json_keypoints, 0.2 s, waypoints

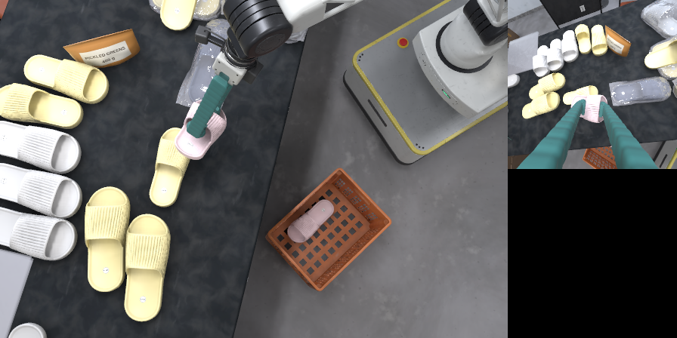R 1021 -102 1002, 31 -7 -95, -85 -46 -25, 44. Camera 1101 251 2092, -10 -16 -98, -86 52 0
{"arm": {"points": [983.9, -93.6, 1116.1, 1048.6, -87.0, 1010.3, 994.3, -116.5, 994.5]}}

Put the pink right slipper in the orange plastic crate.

{"arm": {"points": [948.9, -53.4, 1125.5, 1011.3, -44.4, 1019.6, 964.1, -70.2, 1004.4]}}
